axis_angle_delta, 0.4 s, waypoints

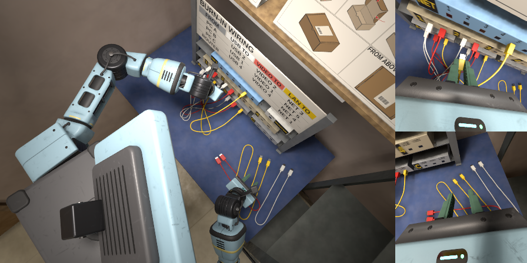R 454 -203 145, 76 -1 -65, 1 -100 2, 33. L 593 187 209, 50 8 -86, 16 -99 0, 13. Base. Camera 225 -119 1166, 19 21 -96, 76 -65 0

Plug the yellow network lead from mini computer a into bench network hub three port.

right position: 0.0 0.0 0.0
left position: 4.0 -2.2 0.4; rotation: -0.01 -0.01 -1.00 9.5; gripper: 0.0
